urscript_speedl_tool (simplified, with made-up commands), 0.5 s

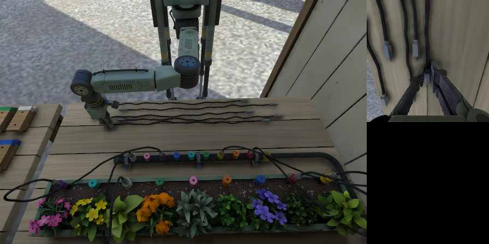R -351 694 464, 0 100 0, 1 0 -100, 14. Base. Camera 716, -2 83 55, 100 2 0

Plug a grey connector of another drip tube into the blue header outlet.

speedl(in_tool([0.090, -0.022, -0.113, -0.37, 0.30, 0.48]), a=5)
rq_move(255)
set_base([0.000, 0.000, 0.000])
